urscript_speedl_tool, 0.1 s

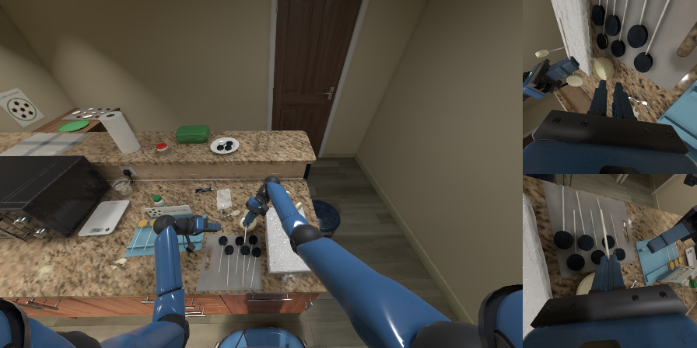R -69 726 428, -53 69 -49, -80 -60 2, 3. L -204 725 403, 65 68 33, -74 67 6, 15. Base. Camera 1776, 0 69 72, 100 0 0

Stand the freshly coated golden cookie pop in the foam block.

speedl(in_tool([0.085, -0.022, -0.016, -0.26, -0.37, -1.10]), a=5) # right
rq_move(239) # right
speedl(in_tool([-0.033, 0.291, -0.097, -1.16, -0.05, 0.19]), a=5) # left
rq_move(254) # left
set_base([0.000, 0.000, 0.00])
